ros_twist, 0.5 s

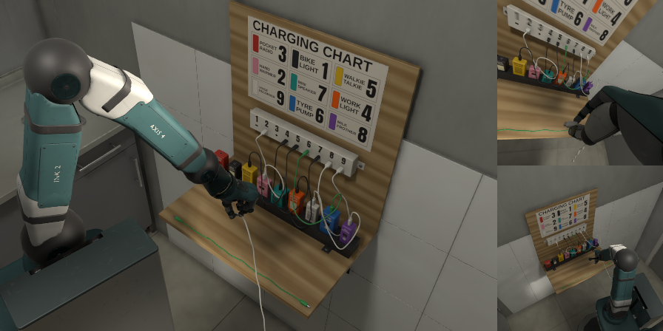R 14 -398 1093, 15 8 -99, -34 -93 -12, 1, tips 15 35 124, 16 57 125, 7 45 62. Base. Camera -638 87 1989, 58 -46 -67, -63 -78 0

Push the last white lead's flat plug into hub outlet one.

twist: {linear: {x: 0.000, y: 0.000, z: 0.000}, angular: {x: 0.00, y: 0.00, z: 0.00}}
gripper: {position: 0.000}
thumb: {thumb_x: 0.000, thumb_y: 0.000, thumb_z: 0.000}
index: {index_x: 0.000, index_y: 0.000, index_z: 0.000}
middle: {middle_x: 0.000, middle_y: 0.000, middle_z: 0.000}
cmd_vel: {linear: {x: 0.294, y: -0.001}, angular: {z: -0.017}}
